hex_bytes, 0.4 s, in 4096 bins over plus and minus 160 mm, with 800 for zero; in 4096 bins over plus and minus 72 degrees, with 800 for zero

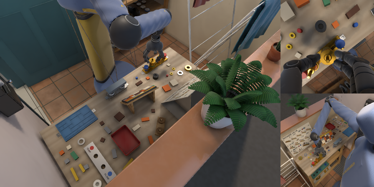R 96 926 904, -3 100 1, -100 -3 6, 40, tips 0 -32 176, 15 31 178, -15 31 178. Base. Camera 1009, 0 84 55, 100 -1 0

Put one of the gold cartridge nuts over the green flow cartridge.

8067FF87D800800800D4A800800800800800800800800800800800800
